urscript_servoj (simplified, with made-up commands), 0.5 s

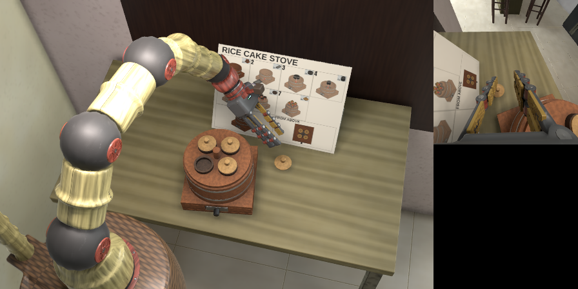R joints -7 38 46 62 -56 58 -54, 663 -117 957, -1 -70 -71, -98 -14 15, 38. Torso joints 384. Base. Camera -142 -547 2368, 41 34 -85, 53 -84 -8
servoj([-0.1208, 0.6613, 0.7998, 1.0759, -0.9714, 1.0054, -0.9410])
rq_move(181)
set_torso([0.384])
set_base([0.000, 0.000, 0.0000])

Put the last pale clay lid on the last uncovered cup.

servoj([-0.1009, 0.9724, 0.7054, 0.8494, -0.9114, 1.0647, -0.8872])
set_base([0.000, 0.000, 0.0001])
